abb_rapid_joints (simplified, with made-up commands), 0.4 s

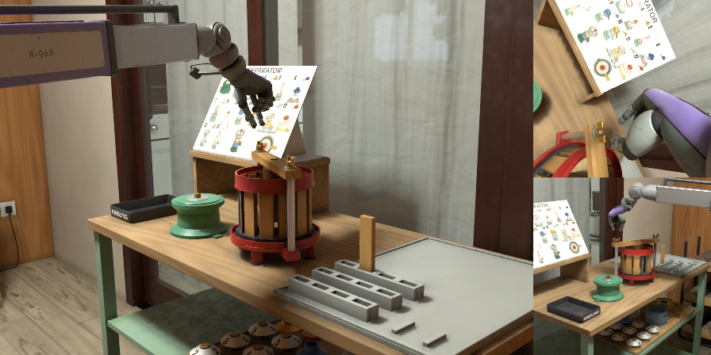R joints -22 93 226 -16 -56 -2, 822 274 298, 11 -27 -96, 92 39 0, 7, tips 15 29 122, 16 66 122, 6 36 87, -9 32 78, -18 32 70. Torso joints 696. Base. Camera -13 -948 456, 56 80 -20, 82 -58 -2
MoveAbsJ [-22.4,93.2,226.2,-15.9,-55.8,-1.7], v10, fine, tool0;
g_MoveTo 7.0;
Set_thumb [15.1,28.9,122.0];
Set_index [15.5,65.6,122.4];
Set_middle [6.4,36.2,87.0];
Set_ring [-8.6,31.7,78.0];
Set_little [-18.1,32.5,70.2];
Set_torso [695.7];
Set_base [0.0,0.0,0.0];

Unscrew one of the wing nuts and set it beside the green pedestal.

MoveAbsJ [-21.9,92.8,225.0,-14.2,-54.9,-4.5], v20, fine, tool0;
g_MoveTo 6.9;
Set_thumb [15.2,28.5,122.2];
Set_index [15.3,66.4,122.6];
Set_middle [6.6,36.2,86.4];
Set_ring [-8.7,31.3,76.9];
Set_little [-18.0,32.7,70.5];
